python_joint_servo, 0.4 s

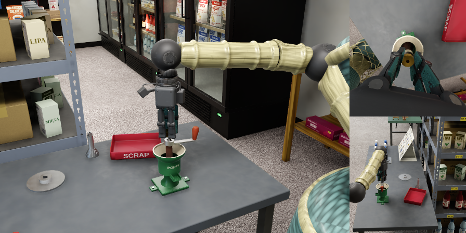R joints 115 33 85 101 -68 -95 -154, 695 -50 201, 1 -1 -100, 67 -74 1, 24. Torso joints 441. Camera -78 490 664, 74 -54 -41, -59 -80 -1
arm.servo_j([2.015, 0.583, 1.476, 1.767, -1.187, -1.653, -2.692])
arm.gripper.move(0.024)
torso.move(0.441)

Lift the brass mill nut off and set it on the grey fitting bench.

arm.servo_j([2.017, 0.582, 1.477, 1.765, -1.185, -1.655, -2.693])
arm.gripper.move(0.000)
